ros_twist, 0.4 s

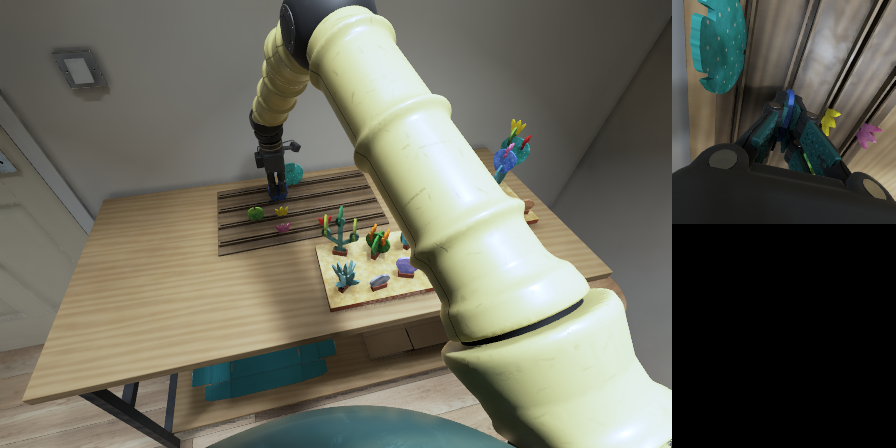R 927 -119 63, 0 0 -100, -100 8 0, 4. Base. Camera 127 -27 702, 66 -23 -71, -33 -94 0

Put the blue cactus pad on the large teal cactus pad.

twist: {linear: {x: -0.055, y: -0.046, z: 0.087}, angular: {x: 0.00, y: 0.00, z: -0.15}}
gripper: {position: 0.000}
cmd_vel: {linear: {x: 0.000, y: 0.000}, angular: {z: 0.000}}
